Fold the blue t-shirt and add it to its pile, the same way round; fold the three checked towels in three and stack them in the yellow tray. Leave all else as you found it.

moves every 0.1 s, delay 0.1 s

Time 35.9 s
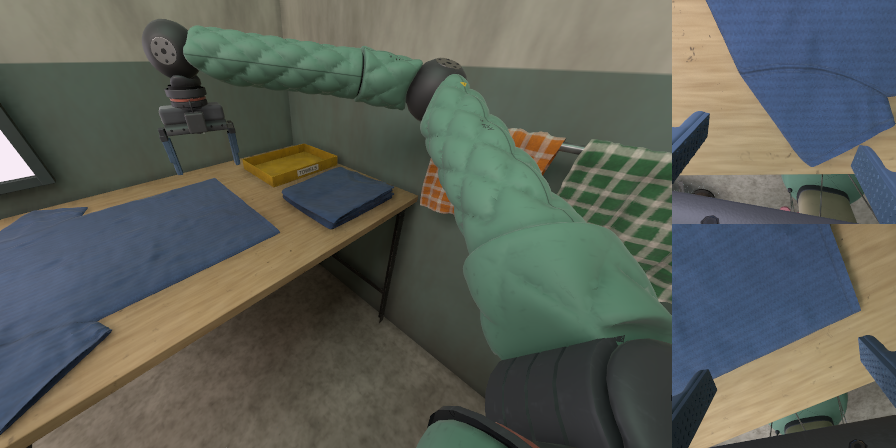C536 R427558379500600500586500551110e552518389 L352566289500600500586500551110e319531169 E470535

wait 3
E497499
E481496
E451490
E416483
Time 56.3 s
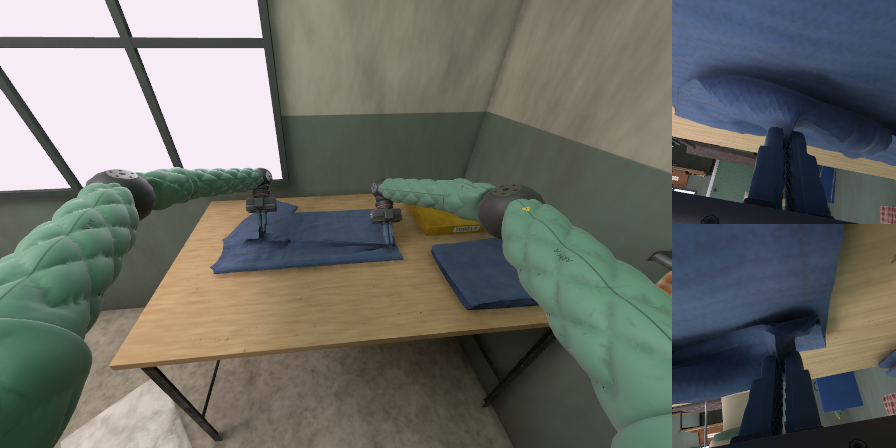C536 R549651423509567426599500512005e590569351 L427646432509567427599500511005e384565356 E508535

R501500499 L500502501
hold
hold
hold
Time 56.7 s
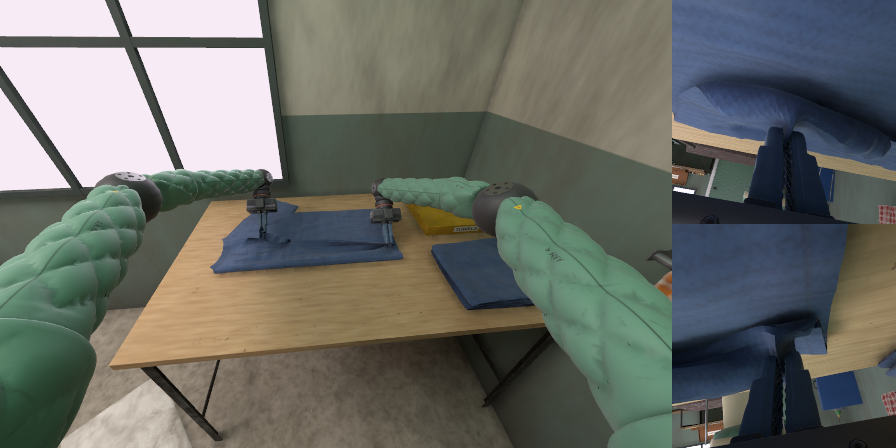C536 R549651424509566426599500512005e588568352 L427647433509567426599499512005e387566357 E508535

hold
hold
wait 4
R502502497 L500502498
R502505496501500500515 L500506497500500501516
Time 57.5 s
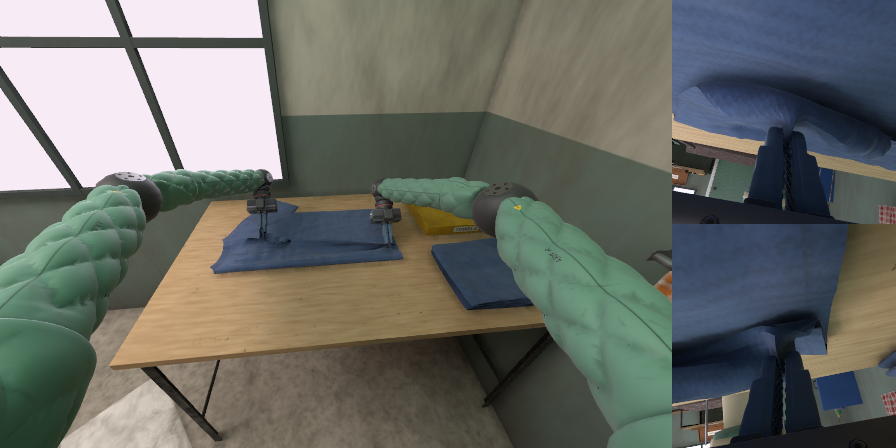C536 R549651424509566426599500512005e587568352 L427647433509567426599500512005e387566358 E508535

R501505497 L501506497
R501502498500500500537 L501503499500500500538
R501500499
R501498499 L501500500
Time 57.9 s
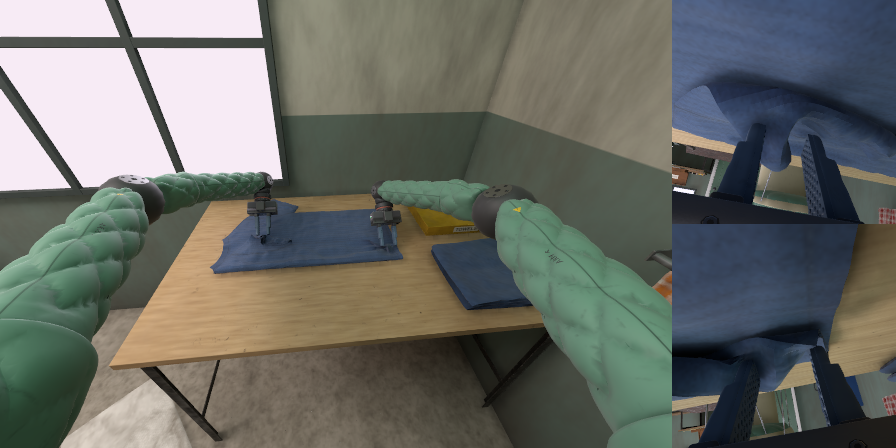C536 R549654423509567426599500512042e588569352 L427650433509567426599500512040e388568358 E508535

hold
hold
hold
R500494503502500500500 L499493502501500501500
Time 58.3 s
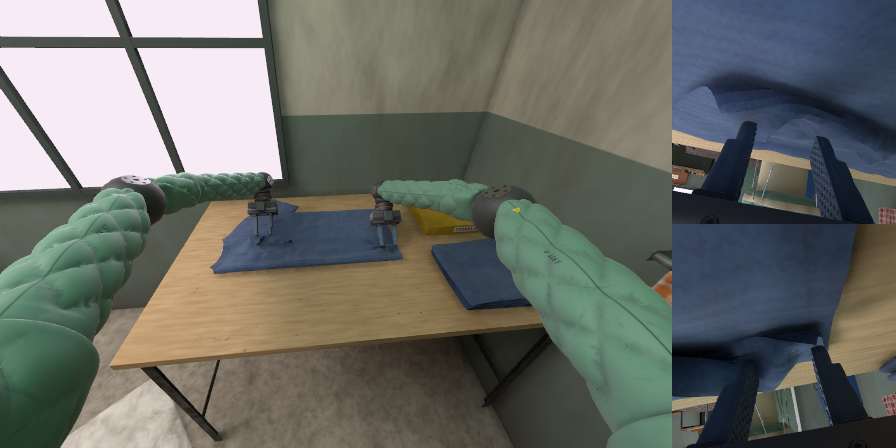C536 R549653424509567426599500512042e587570352 L427650434509567426599500512043e388569358 E508535

R500489509504500500500 L499487507503500501500
R499481514506499501500 L499479513506500501500
R499476516508499501500 L498474516509500501500e517491507
R499471516512500501500 L498469516513500501500
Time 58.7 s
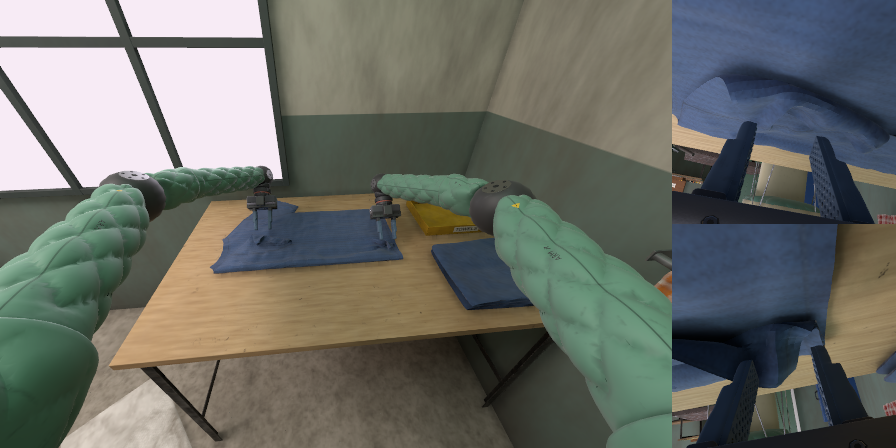C536 R548648429509571431599500512042e586567352 L426645438508571430599501512043e389566358 E508535

R500470513515500502500 L499468513515500502500
R501470511517500502500 L499469510516500502500
R500471509517500502500e509475497 L500470509516500502500
R499472509517500502500 L500472508516500501500e493482495
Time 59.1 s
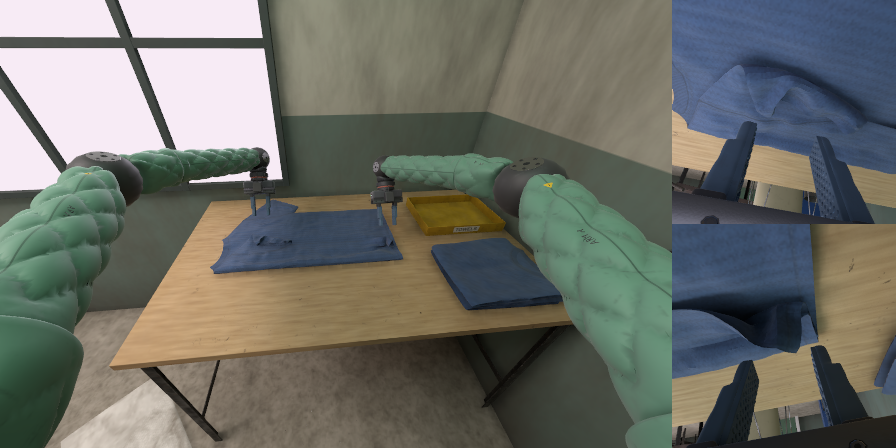C536 R548636435507585448599500512042e594555351 L425632444506585448599501512043e382555355 E508535

R500472508516500502500 L500474507516500501500
R500472506516501502500 L499473506517500502500
R501472504516501502500 L500474504517500502500
R501471503517500502500 L500474503517500502500
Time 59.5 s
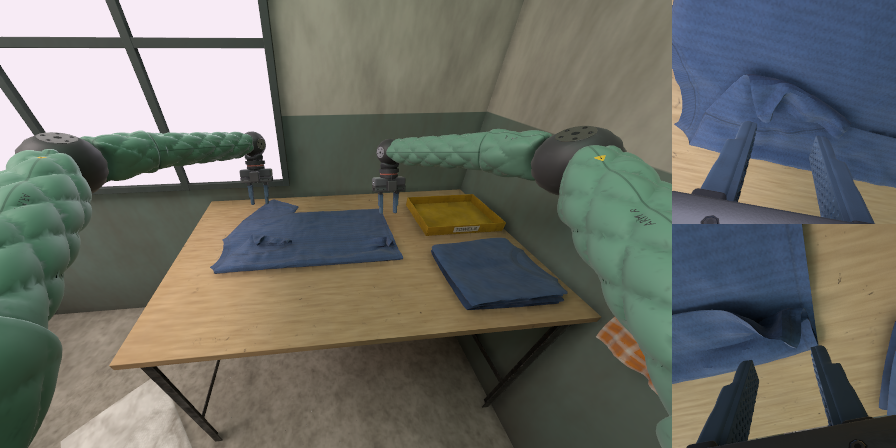C536 R547625439504595470599500512042e604540347 L425622448503595470599501512043e373544350 E508535

R501470502517500502500 L501475503516500501500
R500473501515500502500e511485492 L501478501514500501500e493490494
R500477501513500502500e508487493 L500481501513500501500
R500483500509500501500 L500486500510500501500
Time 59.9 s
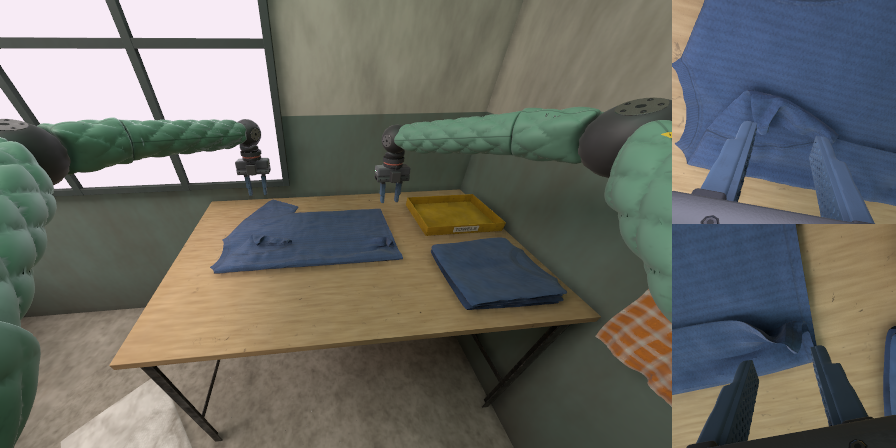C536 R547613440501600493599500512042e615529341 L425612449501600492599500512043e364537343 E508535

R501488500506500501500 L500491499506499501500
R501494499503500501500 L501495499503500500500
L502498499501500500500
L501498499
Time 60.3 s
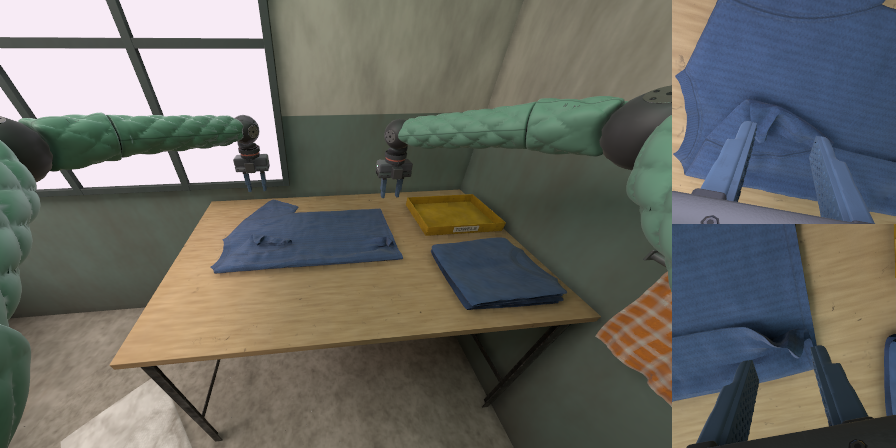C536 R547610441500600500599500512042e619525338 L425609450500600500599500512043e361535340 E508535

hold
hold
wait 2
R501498498 L501498498
hold
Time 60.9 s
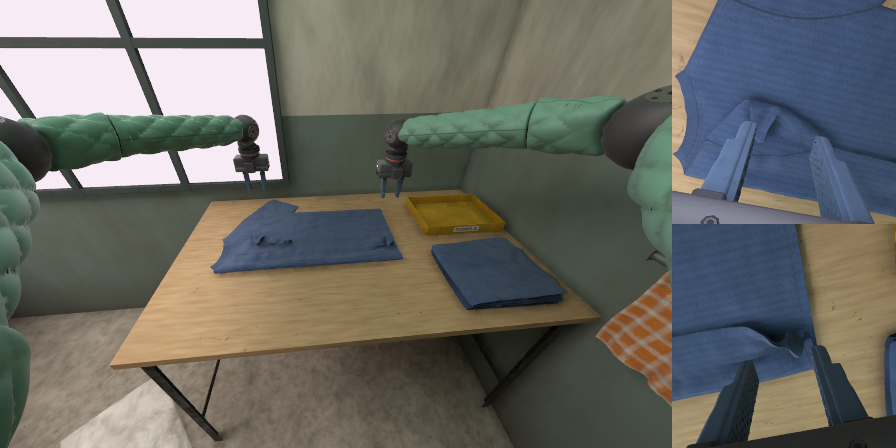C536 R547609440500600500599500512042e619524338 L425609450500600500599500512043e361535340 E508535

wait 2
L500498498 B502502500
B505504500
B508507500
B512510500
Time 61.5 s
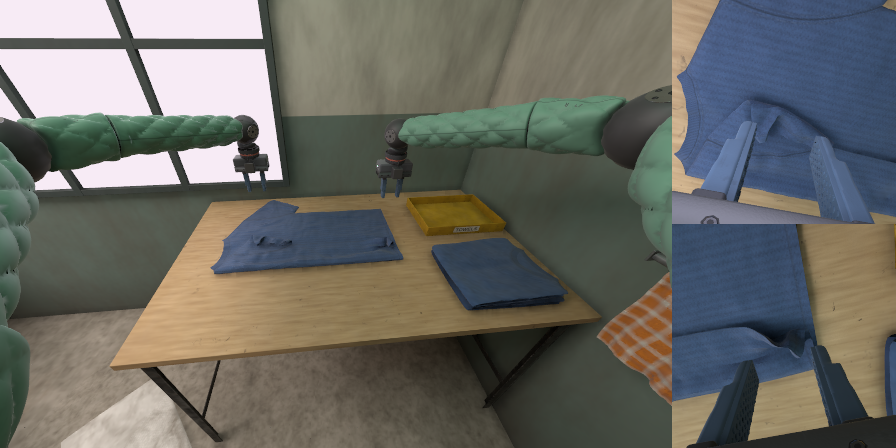C536 R547609440500600500599500512042e619524338 L424609450500600500599500512043e360535341 E508535

B515513500
B518516500
B520518501
B522519501
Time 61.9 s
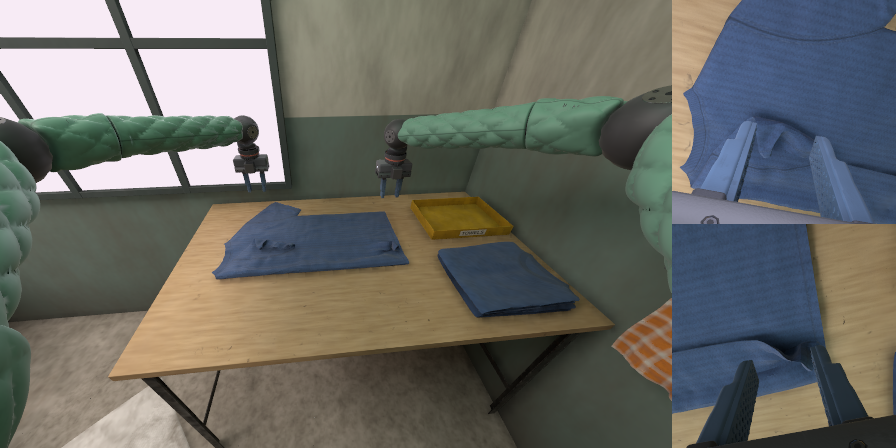C536 R546610441500600500599500512042e618525338 L424610450500600500599500512043e360535340 E508535

L501497498 B523520500
R502498498 B525521500
B525521500
B524521501
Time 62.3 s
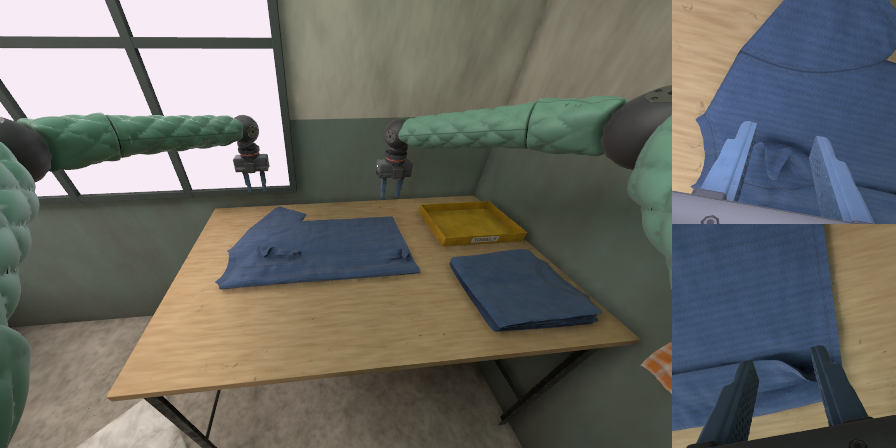C536 R547609440500600500599500512042e619524338 L425609450500600500599500512043e361535340 E508535

B522520501
B521518500
B519516500
B517515500
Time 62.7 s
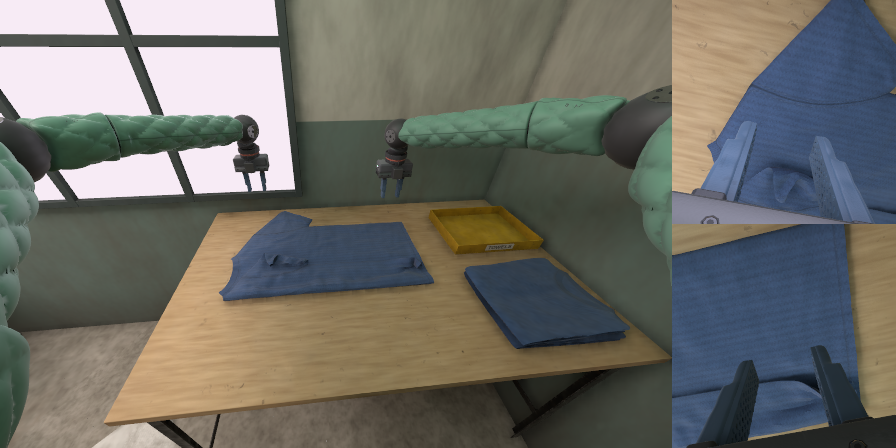C536 R547609440500600500599500512042e620524337 L425609449500600500599500512043e361535339 E508535

B514512500
B511509500
B508507501
hold
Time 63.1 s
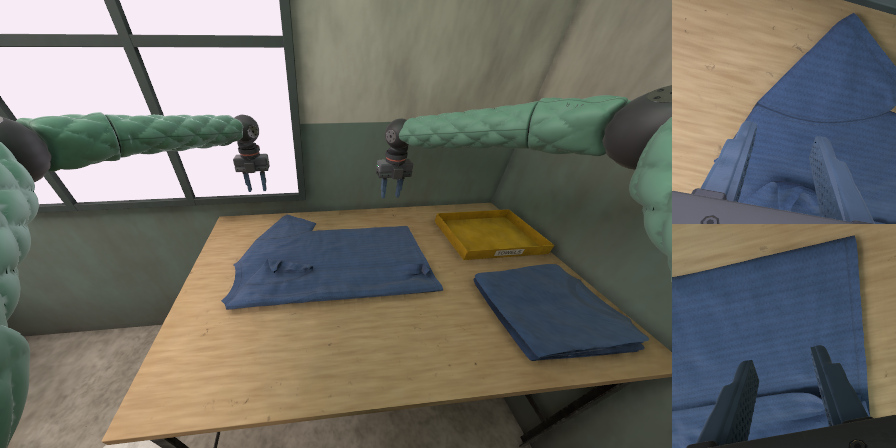C536 R547609440500600500599500512042e620524337 L425609449500600500599500512043e361534339 E508535

hold
hold
hold
hold
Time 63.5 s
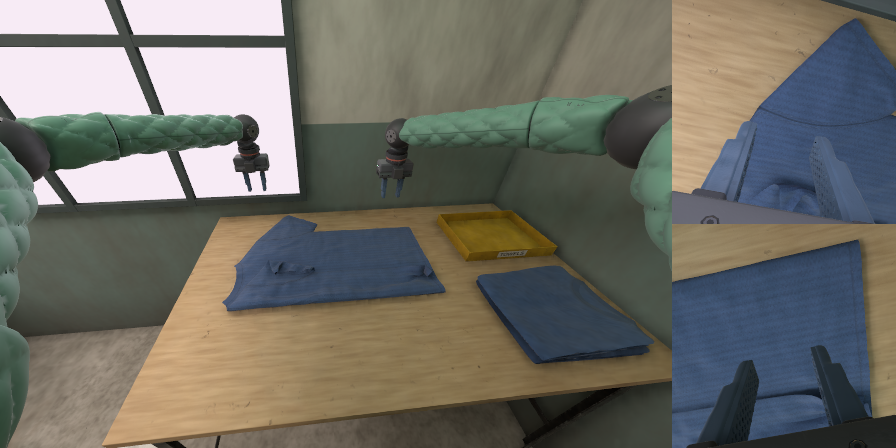C536 R547609440500600500599500512042e620524337 L425609449500600500599500512043e360534340 E508535

hold
hold
hold
hold
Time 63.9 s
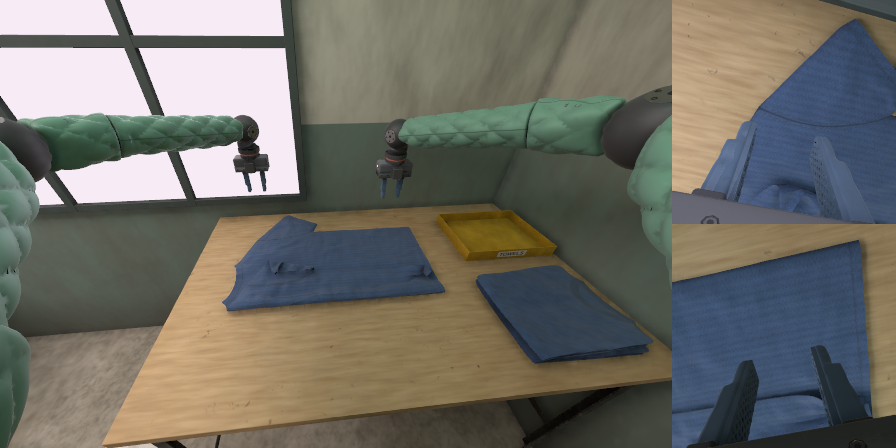C536 R547610440500600500599500512042e619524338 L425609450500600500599500512043e361535340 E508535

hold
L502498499
R504502502 L504502502502500500500
R508506506 L508506505503500500500
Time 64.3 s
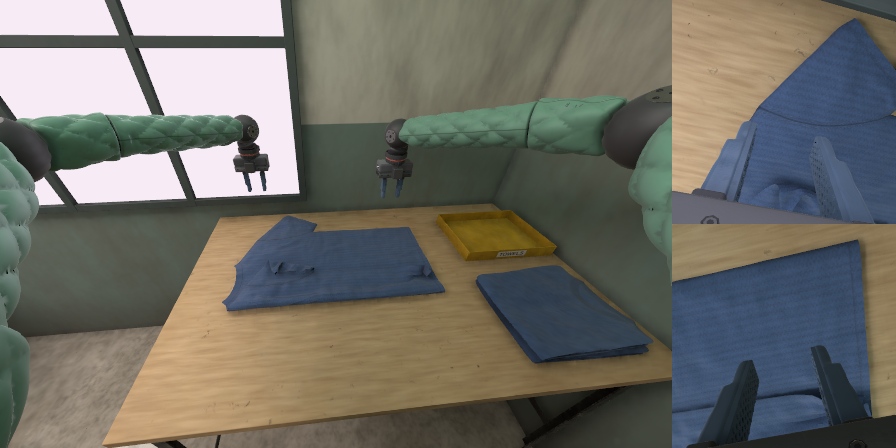C536 R547609440500600500599500512042e619524338 L425609450500600500599500512043e361535340 E508535

R514512511 L513512510506500501500
R518517515500500500497 L519516515509500501500
R522524519 L522522518511501501500
R523526519e485529513 L522526519512501502500e523514518
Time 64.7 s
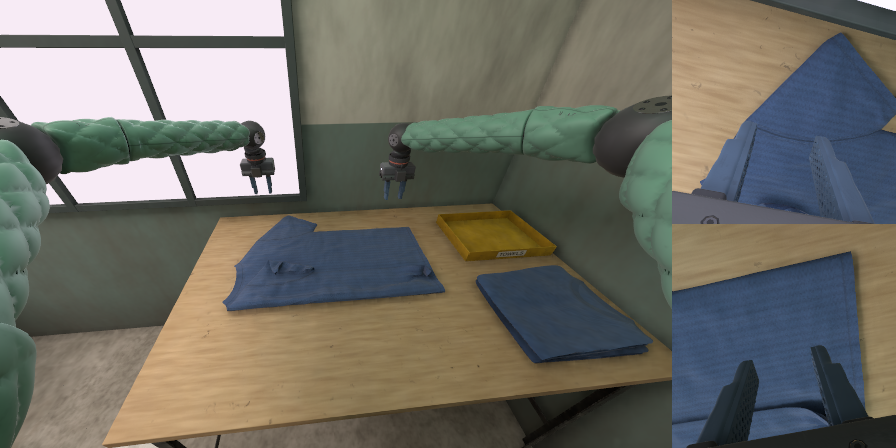C536 R552614445500600500599500512042e619529339 L430614454499600508599500512043e364537343 E508535

R522529517e484530513 L520528519512500502500e523514517
R520528515e484531513 L518528517512500501497e521516516
R518531512e484534512 L515530515512500501500e519519515
R515531510e483534512 L514532514511501501500e520521515
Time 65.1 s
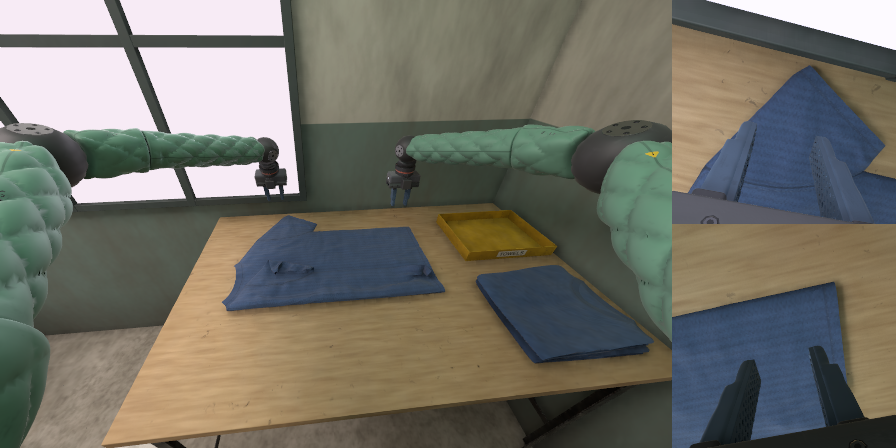C536 R560627453500600500599500512039e616538342 L438627463497597525599500512043e369541347 E508535

R514534508e483536511 L512534514509501501500e522525516
R513534507e482535511 L509533513506500500500e523525516
R511533505 L508532510504500500500
R509529503 L505528508504500501500
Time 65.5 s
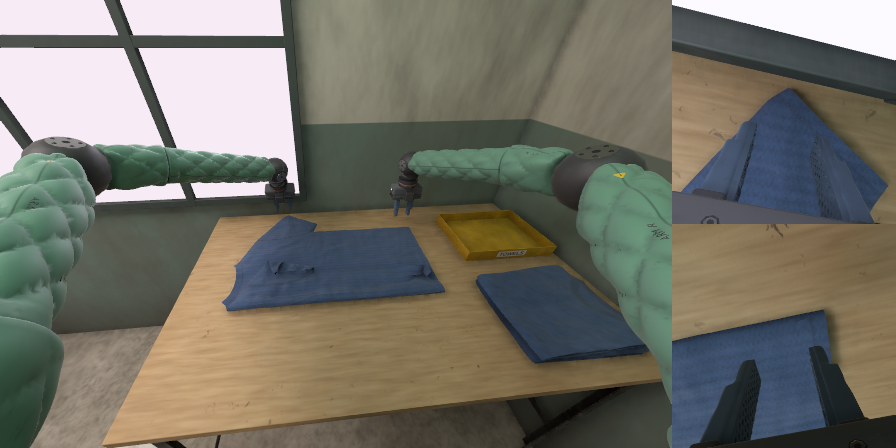C536 R566642458500600500599500512039e614548344 L443642469496593536599500511043e374547351 E508535

R506522501 L504522505
R503513500 L502512502502500500500
R502505499 L501504500
hold
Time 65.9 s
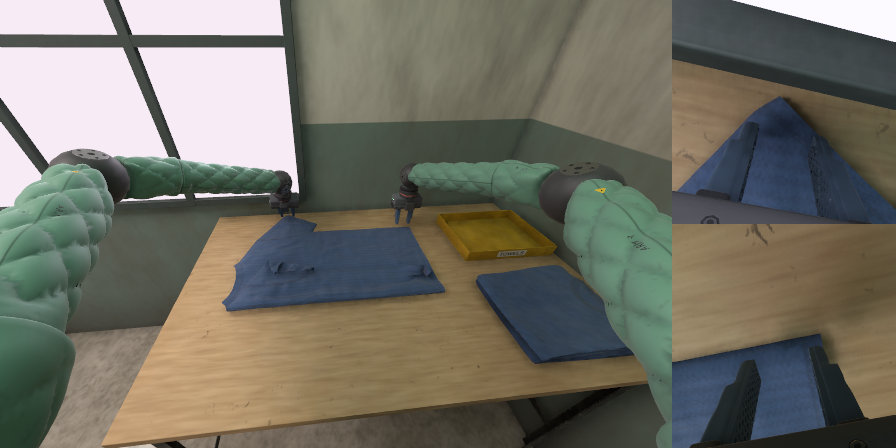C536 R569652459500600500599500512039e612555345 L444652472495592540599500511040e377553353 E508535

hold
hold
hold
hold
L500498499
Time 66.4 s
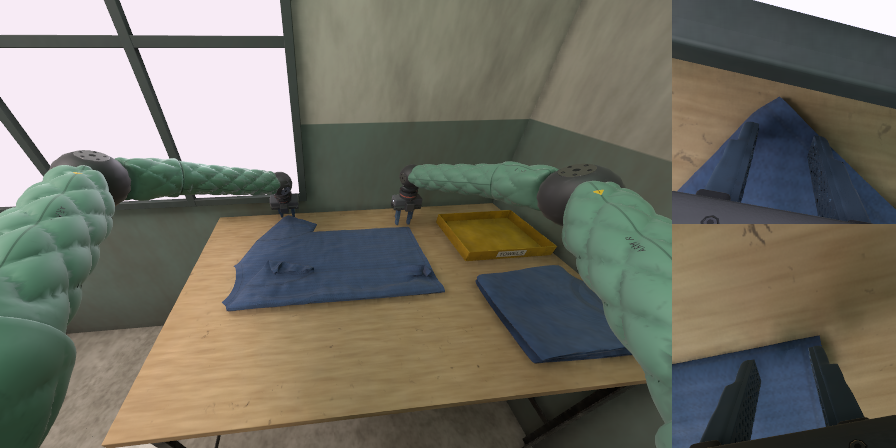C536 R569653459500600500599500512039e612556345 L444653473495591540599500511040e378554353 E508535

R500498499 L500498499
hold
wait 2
R501501498 L501500499
R501504498 L501502500
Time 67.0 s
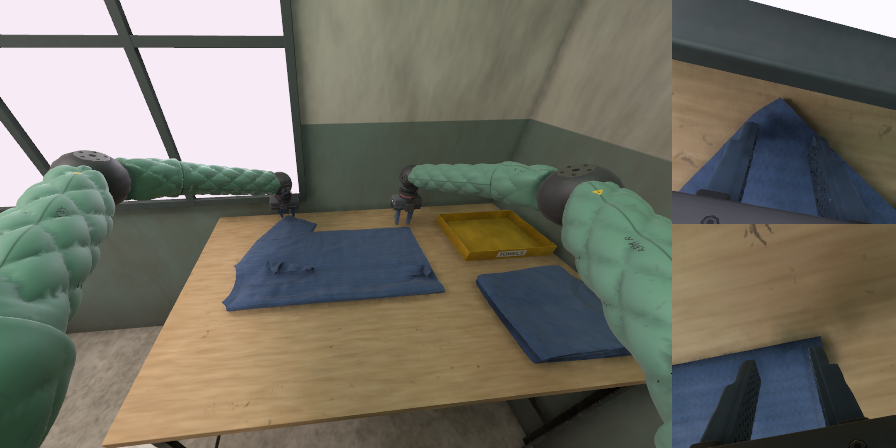C536 R569653459500600500599500512039e612556345 L444653473495591540599500511040e378554353 E508535

R502507497500501500500 L501505501
R502509497e485516506 L501507501e515512508
R502509497 L501507500e515511508
R501505497 L501503499501499500500
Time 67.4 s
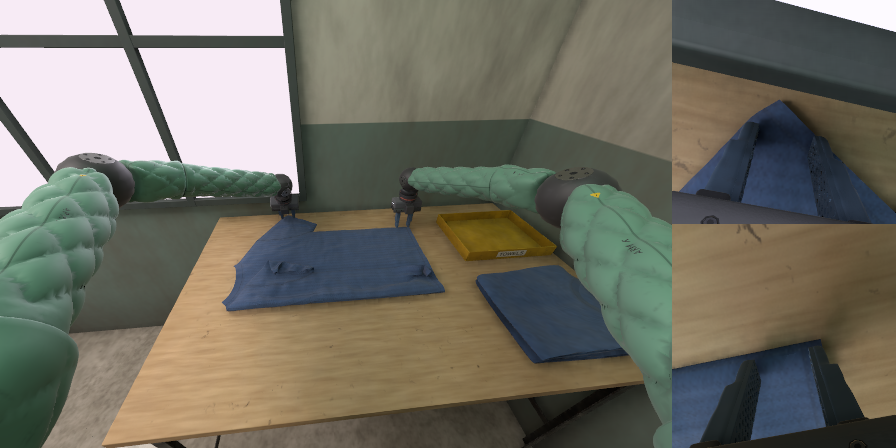C536 R569657459500600500599500511039e612558345 L444656474495591540599500511040e379555354 E508535

L501500498
R500499498500500500497 L501498498500500500500
R500498499500500500509
L501498499
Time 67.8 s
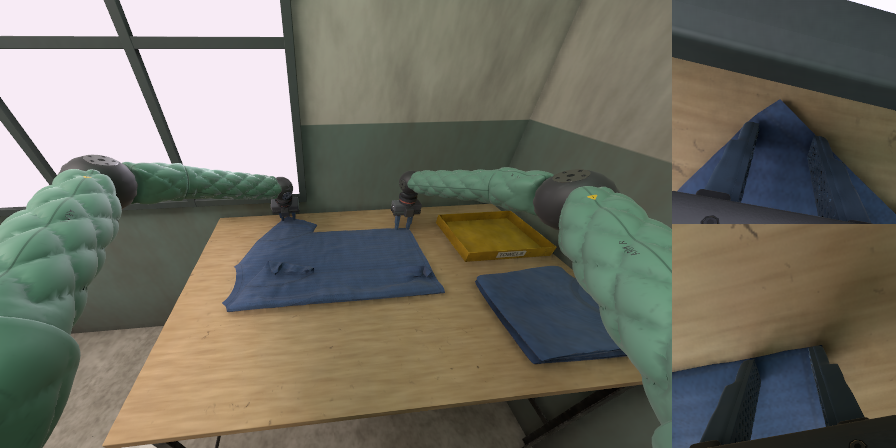C536 R569659458500600500599500511039e612559345 L444658474495591541599500512040e379556354 E508535

hold
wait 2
R501499498 L501498499
R501500498 L501500499
R501502499 L501501499
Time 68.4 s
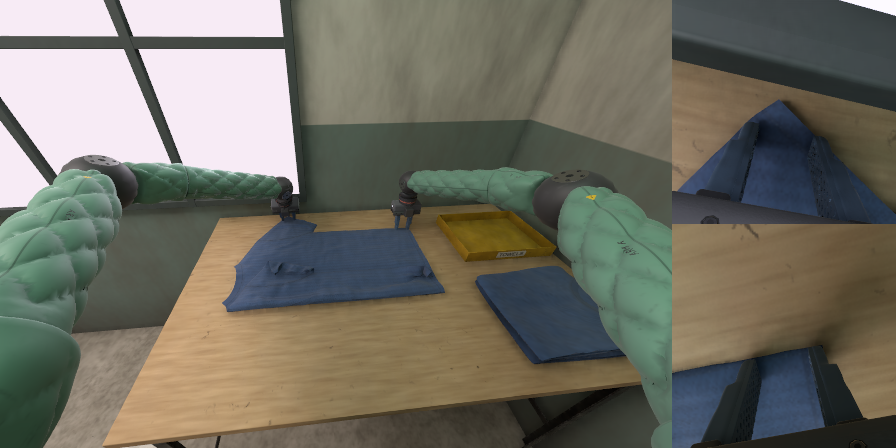C536 R569659458500600500599500511038e612559345 L444658474495591541599500512040e379556354 E508535

R501502499 L500501499
R501502498 L500501498
hold
R500502499500500500494 L500501499500500501494
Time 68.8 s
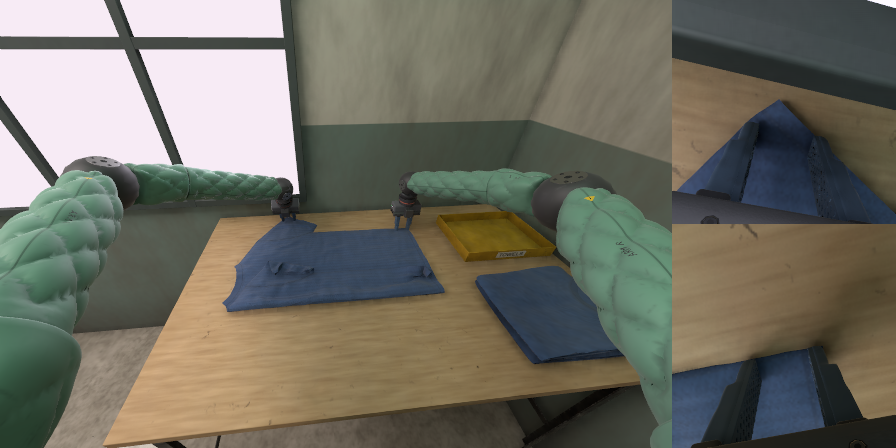C536 R569660459500600500599500511038e611560346 L444659474496591541599500512040e380557355 E508535

R499502499
R498502498500500501490 L500501499500500500490
R498502498
R498502498500500500494 L500501499500500500493
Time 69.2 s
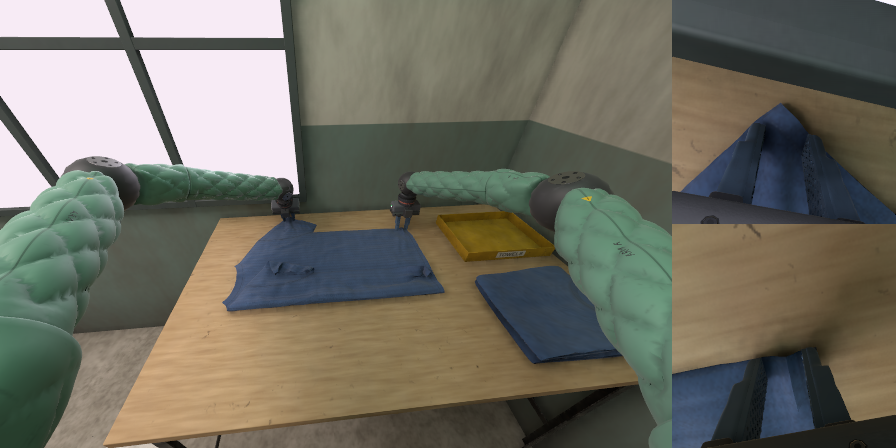C536 R569660459500600500599500511028e611560346 L444659474495591541599500512030e380557355 E508535

R497502498
R498501498500500500495 L500501499500500501495
R498501498
R498501498500500501495 L500501499500500500495
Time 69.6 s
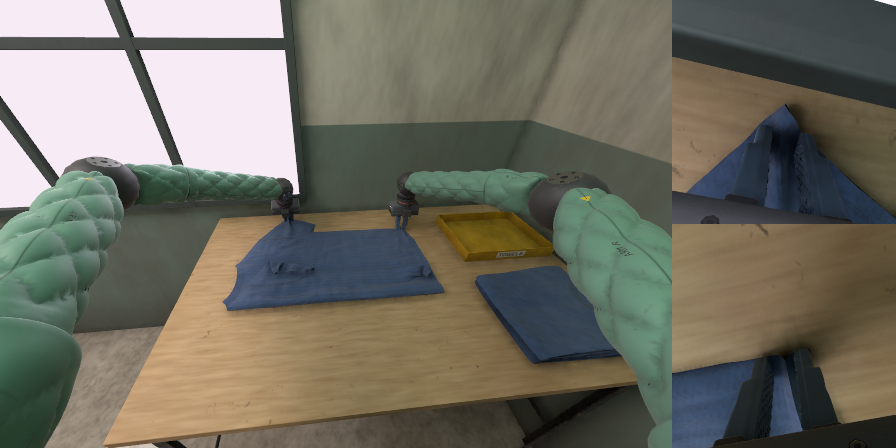C536 R567660459501600500599499511018e610560347 L444659474495591541599500512019e380557355 E508535

R498501498
R499501498501500500496 L500501499500500500495
R498501498 L500501499
R498501498500500501497 L500501499500500501497
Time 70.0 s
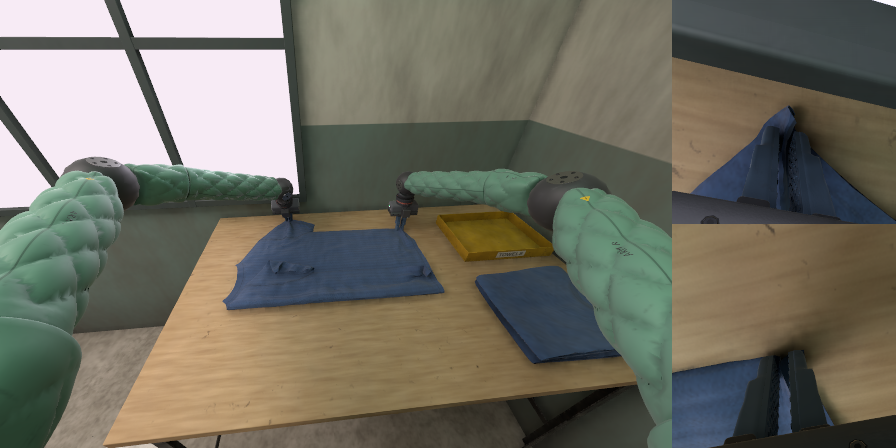C536 R566660459500600500599500511010e610560346 L444659474496591541599499511009e380557355 E508535

R497502498
R498501498
R498501498
R498502498
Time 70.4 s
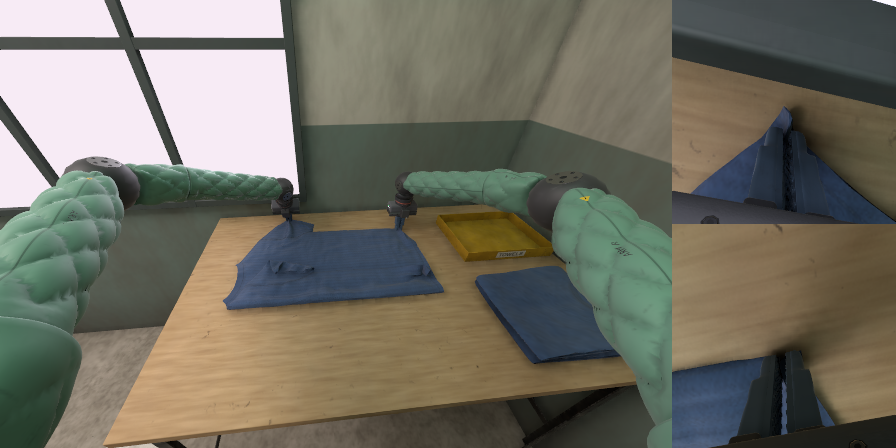C536 R565660459500600500599500511006e610560347 L444659474495591541599500511005e380557355 E508535

R499502498500500500490
hold
hold
hold
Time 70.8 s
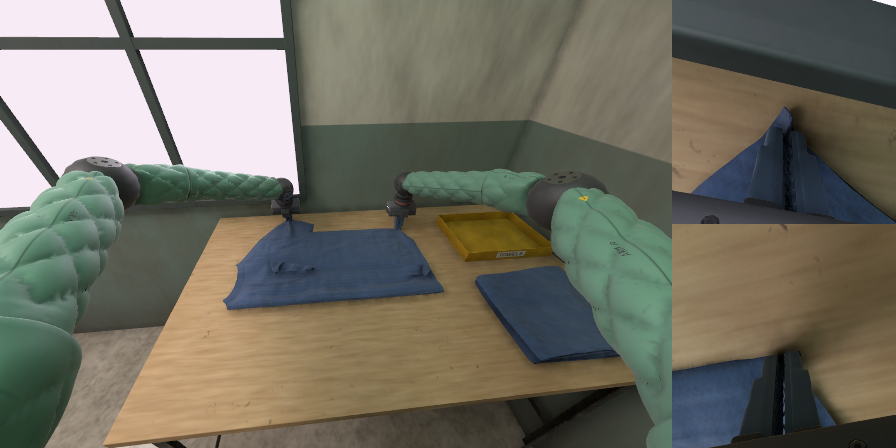C536 R565660459500600500599500511004e609560347 L444659474495591541599500511005e380557355 E508535

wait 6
R501500498501500500500 L500498496
R501499497502500500500 L500494493
R501496496503500501500 L501488488501500500500
R502492494504500501500 L502482483502500500500
R502489493505500501500 L502478480
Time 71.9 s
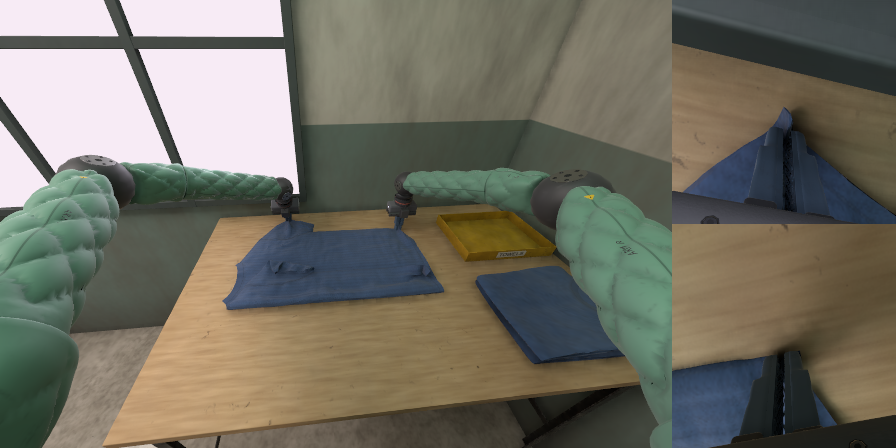C536 R565659458500600502599500511004e612558345 L445657471495591541599500511004e378555353 E508535

R502488492506500500500 L502476478502500500500
R502489493506500500500 L502476478502500500500
R501490493505500501500 L502480478502500501500e495492496
R502491493505500501500 L502480480502500501500e497490497
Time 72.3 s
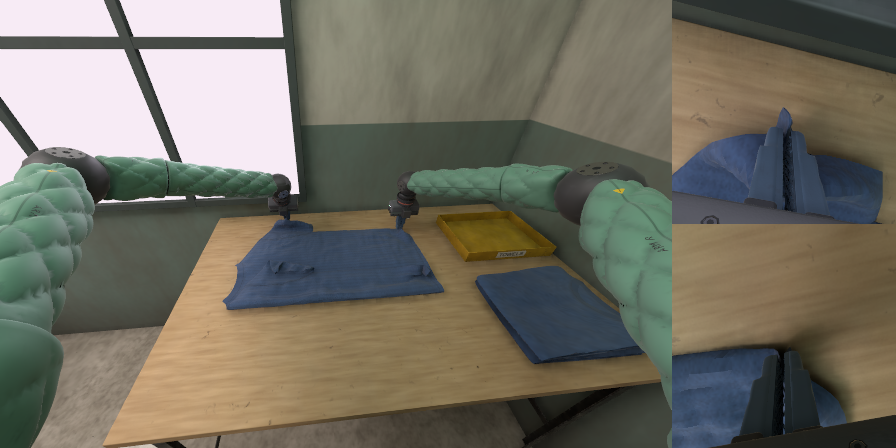C536 R565655455499599510599500511004e619554342 L445648463495590544599500511004e370550349 E508535

R502491493505500501500 L503480480502500500500
R503491493505500500500 L503480479502500500500
R501493492506499500500 L502481478
R502492492506499501500e504498498 L502482479502500501500
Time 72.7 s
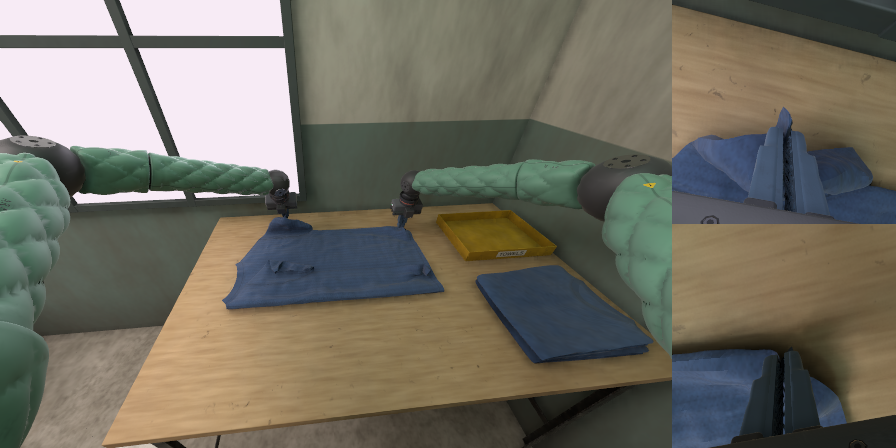C536 R566652453498599517599500511004e625549339 L446640455495588547599500512004e364544345 E508535

R503492492506500501500 L502483480503500501500
R502493492506500501500 L502482480503500500500
R502494491507500501500 L503481480503500500500
R502493491507500501500 L502482480503500500500e496494496
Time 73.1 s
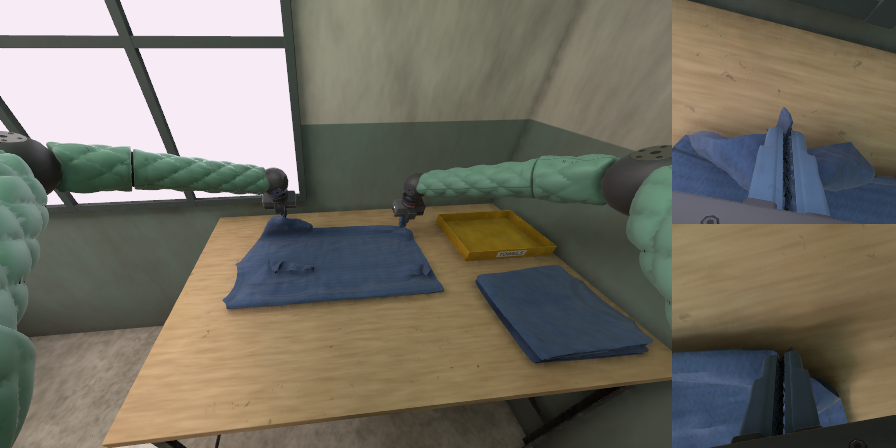C536 R566649450497596526599500511004e630544336 L447632447494586550599500511004e359541340 E508535

R501493491506500500500 L503482481503500500500
R502494491506500500500 L502483481503500501500
R502495491506500501500 L502485480503500501500
R503495491507500501500 L503486480503500501500
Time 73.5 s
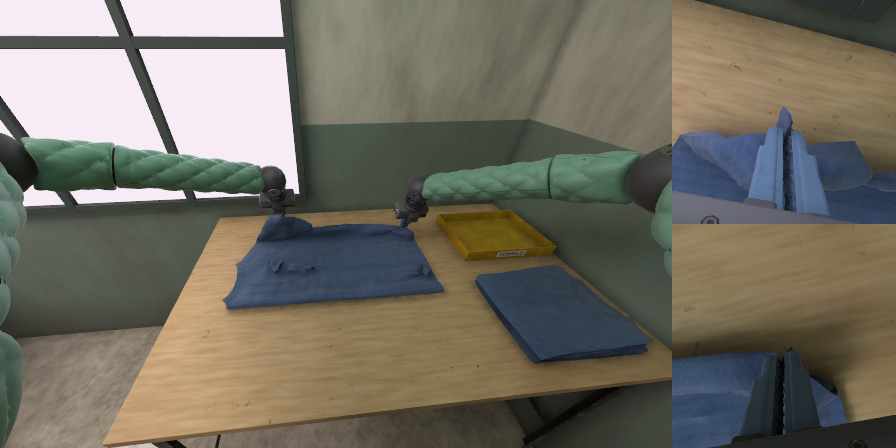C536 R567647447496593535599500511004e636541332 L448626439494584554599500511004e354538336 E508535

R503496491507500501500 L503489481503500500500
R502497491506500501500 L502492481503500500500e498500498
R501498491506500501500e507510496 L502495481503500500500e499500499
R502498491506500500500e509515496 L502498481503500501500e501503501
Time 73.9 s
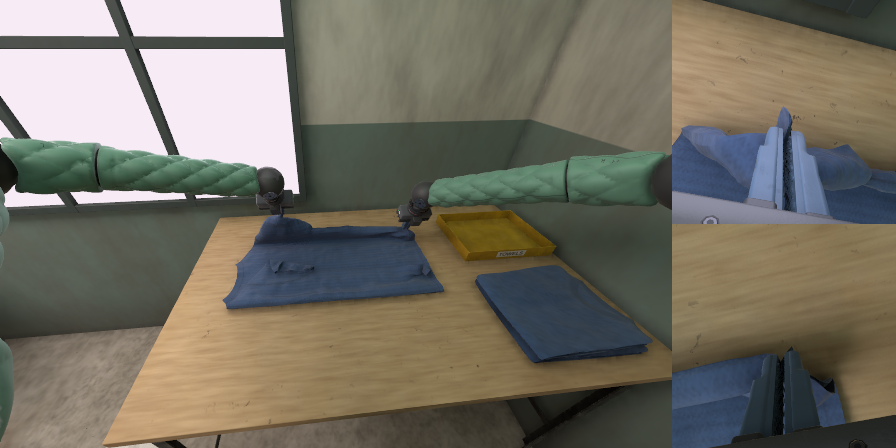C536 R567645444495590544599500511004e641539329 L449621431494581558599500511004e351537333 E508535

R502500491506500500500e509517496 L502502481503500501500e500505501
R502501492506500501500 L502506481503500500500e501508502
R502503492506500501500 L502509481503500500500e502509503
R502503492505500501500 L503511481503500500500
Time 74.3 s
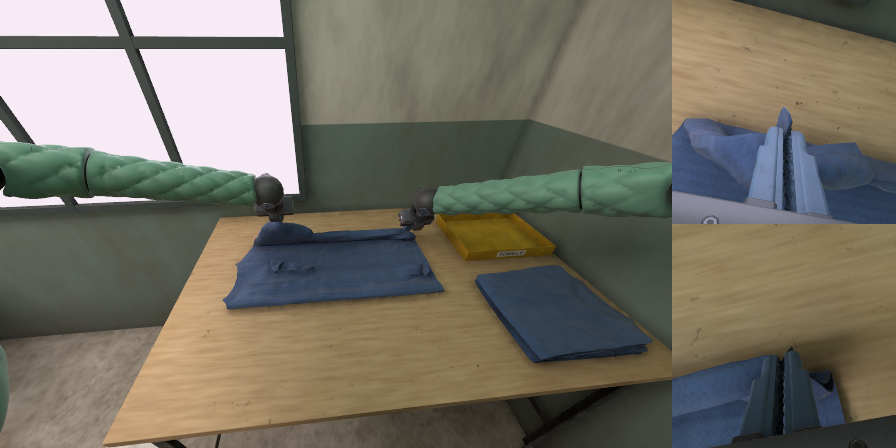C536 R568646441494585552599500511004e646543325 L449622423493578562599500511004e348538331 E508535

R502503493505500500500 L503513481503500500500
R502504492506500500500 L502515481503500501500
R502504492506500501500 L502515482503500501500
R502505492506500501500 L502515482503500500500e504510505
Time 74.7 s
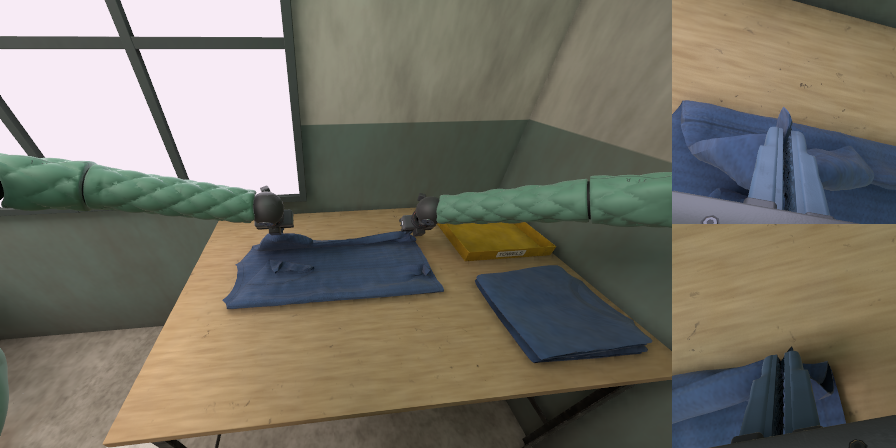C536 R569648438494581559599500511004e650546322 L450628416493575565599500511004e347542330 E508535

R502504493505500501500 L502515481503500500500
R502504492505500500500 L502514482
R502505492504500500500 L502514482502500500500
R502504492503500500500 L502513483
